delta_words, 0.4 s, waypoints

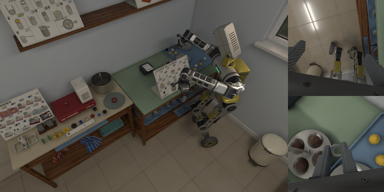R 322 1185 1705, -62 79 2, 3 -1 100, 19. L 249 988 843, 0 100 0, -12 0 99, 110. Base. Camera 2154, -2 76 64, 100 3 0

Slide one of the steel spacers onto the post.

R left 33 up 43 near 114 tipnear 1 ccw 17 close 19 L right 0 B500500500
